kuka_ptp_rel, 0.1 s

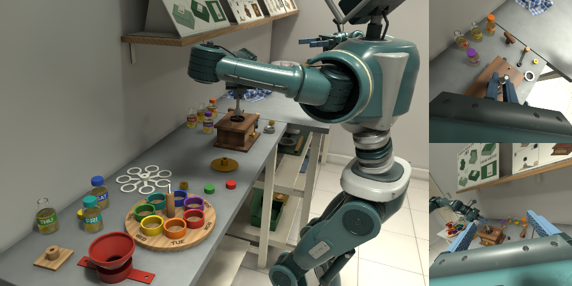R joints 4 39 52 131 -72 80 -17, 354 -322 357, 70 71 -7, 71 -70 -4, 110. L joints 103 36 -102 118 -110 49 44, 467 7 186, 43 -48 -76, -74 -67 0, 11. Torso joints 416. Base. Camera -213 1036 547, 55 -72 -42, -79 -61 1

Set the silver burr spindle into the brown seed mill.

L: PTP_REL {A1 -0.71, A2 0.06, A3 -0.31, A4 0.05, A5 -1.05, A6 -0.31, A7 0.32}
L: GRIP(0.1)
